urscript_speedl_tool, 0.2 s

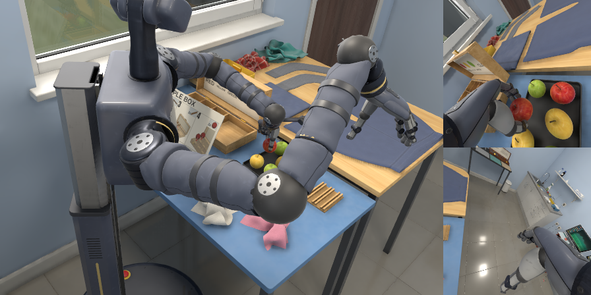R 381 525 777, 0 100 0, 100 0 9, 96, tips 15 -12 123, 21 106 124, 4 106 125, -13 107 122, -28 104 102. L 256 971 1342, 0 100 0, -5 0 -100, 48, tips 15 -14 124, 24 -77 126, 6 -77 125, -10 -43 56, -22 -42 51. Base. Camera 1061, 4 60 80, 100 -7 0

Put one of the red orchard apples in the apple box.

speedl(in_tool([0.000, 0.000, 0.000, 0.00, 0.00, 0.00]), a=5) # right
rq_move(0) # right
set_thumb([0.000, 0.000, 0.000]) # right
set_index([0.000, 0.000, 0.000]) # right
set_middle([0.000, 0.000, 0.000]) # right
set_ring([0.000, 0.000, 0.000]) # right
set_little([0.000, 0.000, 0.000]) # right
speedl(in_tool([-0.024, -0.007, -0.108, 0.00, 0.00, 0.00]), a=5) # left
rq_move(167) # left
set_thumb([0.000, 0.000, 0.000]) # left
set_index([0.000, 0.000, 0.000]) # left
set_middle([0.000, 0.000, 0.000]) # left
set_ring([0.000, 0.000, 0.000]) # left
set_little([0.000, 0.000, 0.000]) # left
set_base([0.000, 0.000, 0.00])
